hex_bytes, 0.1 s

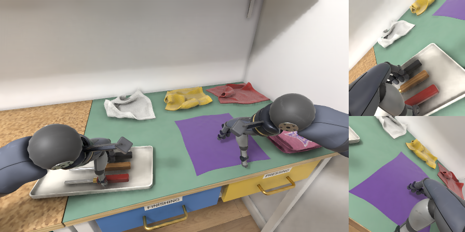R 175 375 363, 0 100 0, -34 0 94, 96, tips 15 -12 123, 21 106 124, 4 106 125, -13 107 122, -28 104 102. L -188 394 303, 0 100 0, 10 0 -100, 64, tips 15 -7 124, 21 -86 126, 4 -86 125, -12 -87 122, -27 -89 109. Base. Head -20 35. Camera 1221, 0 57 82, 100 0 0

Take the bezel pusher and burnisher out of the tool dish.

80080080080080080000080080080080080080080080080080080080080080080080080081C80080080053F800800800800800800800800800800800800800800800800800800800800
